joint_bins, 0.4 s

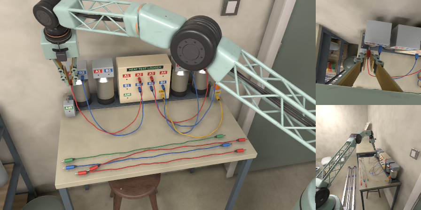R joints 34 59 35 -13 77 58, 899 -683 208, 0 -27 -96, -100 1 0, 12. Torso joints 15. Base. Camera 772 299 847, -20 -75 -63, -97 22 4

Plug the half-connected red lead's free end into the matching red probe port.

131 135 112 129 136 123 0 128 128 128 128
